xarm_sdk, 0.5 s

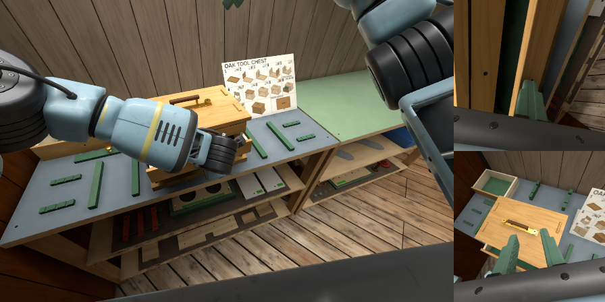R 661 -104 532, 46 51 -72, 75 -67 0, 34. L 514 3 159, 65 16 -74, -72 -19 -67, 0. Base. Head -8 45. Camera 127 -12 578, 70 -10 -71, -14 -99 0
right.set_servo_cartesian([661.2, -103.5, 532.3, 179.8, -43.8, 48.3])
right.set_gripper_position(265)
left.set_servo_cartesian([514.3, 3.5, 158.8, -138.0, -0.2, -75.7])
left.set_gripper_position(0)
base.move(0.0, 0.0, 0.0)
head.move(-8.1, 45.0)

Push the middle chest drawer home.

right.set_servo_cartesian([662.5, -103.1, 531.7, 179.9, -43.8, 48.3])
left.set_servo_cartesian([555.4, 14.5, 157.4, -138.1, -0.3, -75.7])
base.move(0.2, 0.1, 0.0)
